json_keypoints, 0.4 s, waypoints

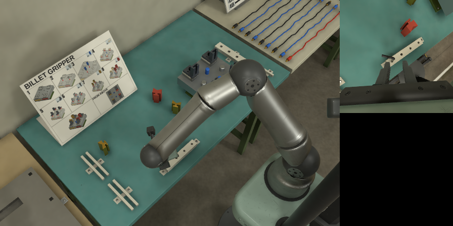R 403 260 120, 19 -43 -88, -47 -83 30, 28. Base. Camera -17 663 1251, 40 -40 -82, -71 -71 0
{"arm": {"points": [380.7, 311.5, 225.6, 414.7, 280.0, 112.4, 392.2, 239.9, 127.0]}, "base": [0.0, 0.0, 0.000]}

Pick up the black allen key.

{"arm": {"points": [405.8, 288.0, 239.7, 411.1, 280.1, 117.6, 411.5, 233.5, 130.2]}, "base": [0.0, 0.6, 0.000]}
